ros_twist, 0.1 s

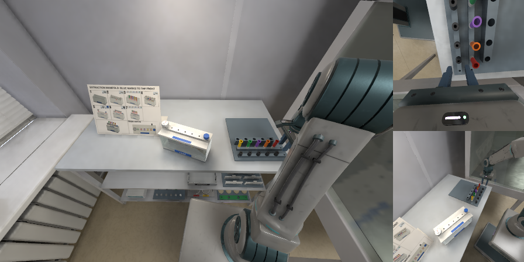R 455 -192 114, 0 0 -100, 98 17 0, 31. Base. Camera 2 164 641, 67 12 -74, 17 -98 0

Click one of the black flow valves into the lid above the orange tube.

twist: {linear: {x: -0.001, y: 0.010, z: -0.110}, angular: {x: 0.00, y: 0.00, z: 0.00}}
gripper: {position: 0.031}
cmd_vel: {linear: {x: 0.000, y: 0.000}, angular: {z: 0.00}}
